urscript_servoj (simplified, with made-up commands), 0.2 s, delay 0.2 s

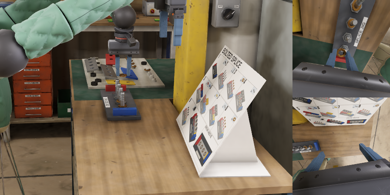R joints 162 73 -134 87 -74 116 -170, 605 -713 331, 0 0 -100, 0 -100 0, 110. L joints 127 2 -108 100 -55 71 -11, 584 -256 111, 0 1 -100, -99 12 0, 29. Torso joints 478. Camera 164 -1978 581, 27 91 -30, 96 -28 3
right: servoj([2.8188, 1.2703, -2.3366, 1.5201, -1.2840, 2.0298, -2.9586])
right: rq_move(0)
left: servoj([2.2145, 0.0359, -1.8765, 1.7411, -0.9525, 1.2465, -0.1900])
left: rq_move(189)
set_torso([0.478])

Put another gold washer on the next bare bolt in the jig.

right: servoj([2.8180, 1.2687, -2.3363, 1.5213, -1.2827, 2.0291, -2.9566])
left: servoj([2.2165, -0.0248, -1.8621, 1.7218, -0.9435, 1.2308, -0.1503])
left: rq_move(255)
